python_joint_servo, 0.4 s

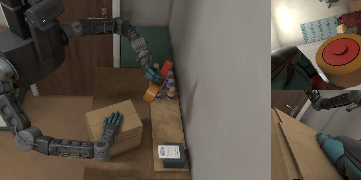R joints 51 15 -45 64 105 -87 -81, 527 11 156, -19 41 -89, -36 82 45, 29, tips 51 105 74, 27 144 97, 4 154 101, -18 145 97. L joints 42 68 -30 117 62 -29 -50, 626 274 422, 94 11 -33, -18 96 -20, 16, tips 14 -30 124, 20 -60 125, 4 -61 125, -13 -60 121. Torso joints 428. Base. Camera 1058 -552 1398, -37 54 -76, 79 61 5
right.servo_j([0.885, 0.256, -0.793, 1.112, 1.834, -1.518, -1.410])
right.gripper.move(0.029)
right.move_thumb(0.051, 0.105, 0.074)
right.move_index(0.027, 0.144, 0.097)
right.move_middle(0.004, 0.154, 0.101)
right.move_ring(-0.018, 0.145, 0.097)
left.servo_j([0.729, 1.188, -0.530, 2.050, 1.074, -0.501, -0.872])
left.gripper.move(0.016)
left.move_thumb(0.014, -0.030, 0.124)
left.move_index(0.020, -0.060, 0.125)
left.move_middle(0.004, -0.061, 0.125)
left.move_ring(-0.013, -0.060, 0.121)
torso.move(0.428)
base.move(0.000, 0.000, 0.000)

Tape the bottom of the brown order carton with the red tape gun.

right.servo_j([0.883, 0.257, -0.800, 1.112, 1.823, -1.515, -1.410])
right.gripper.move(0.027)
right.move_index(0.027, 0.143, 0.098)
right.move_middle(0.004, 0.152, 0.104)
right.move_ring(-0.018, 0.143, 0.099)
left.servo_j([0.706, 1.143, -0.529, 2.121, 1.671, -0.277, -1.362])
left.gripper.move(0.001)
left.move_thumb(0.016, -0.064, 0.109)
left.move_index(0.020, -0.039, 0.116)
left.move_middle(0.004, -0.051, 0.121)
left.move_ring(-0.012, -0.054, 0.119)
